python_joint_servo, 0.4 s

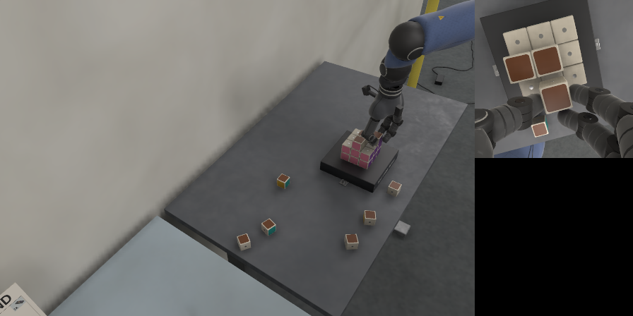R joints 129 47 -128 117 -74 15 -111, 693 -329 150, 5 -6 -100, -9 -99 5, 19, tips 0 -22 176, 15 25 179, -15 15 176. Torso joints 575. Base. Camera 199 557 1013, 59 -41 -70, -64 -77 -8
arm.servo_j([2.250, 0.814, -2.227, 2.036, -1.288, 0.263, -1.935])
arm.gripper.move(0.019)
arm.move_thumb(0.000, -0.022, 0.176)
arm.move_index(0.015, 0.025, 0.179)
arm.move_middle(-0.015, 0.015, 0.176)
torso.move(0.575)
base.move(0.000, 0.000, 0.000)

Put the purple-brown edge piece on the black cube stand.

arm.servo_j([2.231, 0.807, -2.229, 2.025, -1.282, 0.252, -1.929])
arm.gripper.move(0.005)
arm.move_thumb(0.000, -0.014, 0.174)
arm.move_index(0.015, 0.012, 0.175)
